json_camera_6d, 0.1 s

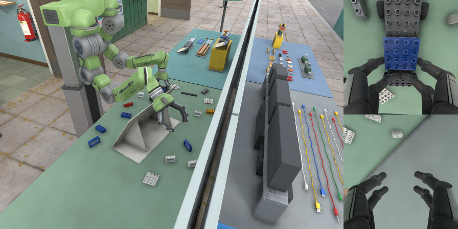R 26 43 932, 56 82 7, 80 -56 22, 60, tips 18 -38 146, 18 38 147, -18 38 147, -18 -38 147. L -75 -195 1617, -4 80 60, -94 -23 24, 65, tips 18 40 146, 18 -40 146, -18 -9 140, -18 9 140. Base. Camera 880, 5 -79 -61
{"right": {"position": [0.026, 0.043, 0.932], "rotation": [-0.223, 0.069, 0.972, 0.797, -0.561, 0.223], "gripper": 0.060, "thumb": [0.018, -0.038, 0.146], "index": [0.018, 0.038, 0.147], "middle": [-0.018, 0.038, 0.147], "ring": [-0.018, -0.038, 0.147]}, "left": {"position": [-0.075, -0.195, 1.617], "rotation": [-0.331, 0.560, -0.759, -0.943, -0.231, 0.241], "gripper": 0.065, "thumb": [0.018, 0.040, 0.146], "index": [0.018, -0.040, 0.146], "middle": [-0.018, -0.009, 0.140], "ring": [-0.018, 0.009, 0.140]}, "base": [0.000, 0.000, 0.000]}

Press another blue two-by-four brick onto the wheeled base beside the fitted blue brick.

{"right": {"position": [0.026, 0.043, 0.932], "rotation": [-0.223, 0.070, 0.972, 0.797, -0.561, 0.223], "gripper": 0.060, "thumb": [0.018, -0.038, 0.147], "index": [0.018, 0.038, 0.147], "middle": [-0.018, 0.038, 0.147], "ring": [-0.018, -0.038, 0.147]}, "left": {"position": [-0.075, -0.194, 1.617], "rotation": [-0.332, 0.561, -0.759, -0.943, -0.231, 0.241], "gripper": 0.086, "thumb": [0.018, 0.051, 0.146], "index": [0.018, -0.052, 0.146], "middle": [-0.018, -0.047, 0.146], "ring": [-0.018, 0.047, 0.146]}, "base": [0.000, 0.000, 0.000]}
